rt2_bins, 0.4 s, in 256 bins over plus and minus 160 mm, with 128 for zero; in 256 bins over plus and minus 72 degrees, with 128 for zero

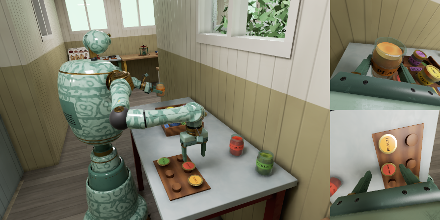R 65 -682 108, 1 2 -100, -89 46 0, 78. L 523 -57 169, 68 -64 -35, -69 -73 0, 67. Base. Camera -563 -1125 662, 67 63 -40, 67 -74 -6

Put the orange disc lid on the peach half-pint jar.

0 95 103 100 128 128 117 74 128 128 128 128 128 128 128 128 128 128
